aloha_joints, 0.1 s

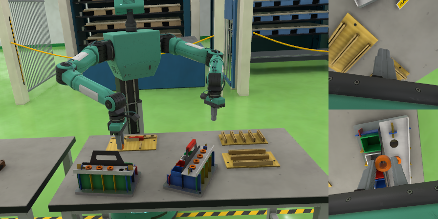R joints 83 43 -97 65 -89 78 -30, 719 -384 218, -2 1 -100, 79 -61 -2, 28. L joints 78 20 -85 61 81 -85 -45, 741 134 231, 0 -2 -100, -100 -7 1, 0. Torso joints 840. Base. Camera 1870 -775 815, -83 45 -34, 49 87 -5
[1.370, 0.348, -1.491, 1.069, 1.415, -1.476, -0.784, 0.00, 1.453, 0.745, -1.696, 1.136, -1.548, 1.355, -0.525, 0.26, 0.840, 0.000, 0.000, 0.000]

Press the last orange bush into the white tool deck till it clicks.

[1.371, 0.349, -1.490, 1.071, 1.416, -1.477, -0.783, 0.00, 1.397, 0.689, -1.693, 0.994, -1.550, 1.305, -0.610, 0.17, 0.840, 0.000, 0.000, 0.000]
